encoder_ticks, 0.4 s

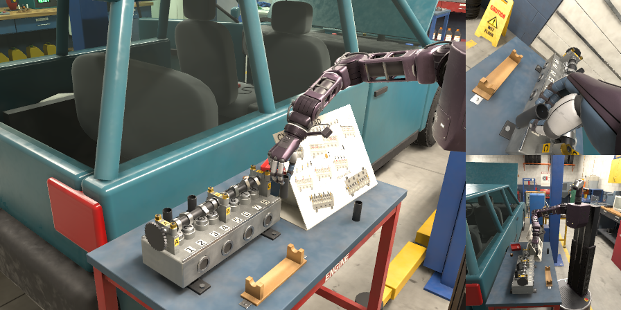R joints 74 42 -96 107 63 -42 19, 477 -40 988, -1 0 -100, 59 81 0, 19, tips 13 22 104, 20 55 105, 5 52 105, -9 34 53, -18 33 47. Torso joints 790. Base. Camera 435 1074 1559, 15 -90 -41, -98 -17 2
2889,2527,959,3263,2760,1566,2263,19,13,22,104,20,55,105,5,52,105,-9,34,53,-18,33,47,790,0,0,2048

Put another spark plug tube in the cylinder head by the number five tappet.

2965,2420,1007,3070,2845,1501,2278,4,12,26,103,20,54,105,5,50,104,-9,34,52,-18,33,48,791,0,0,2048
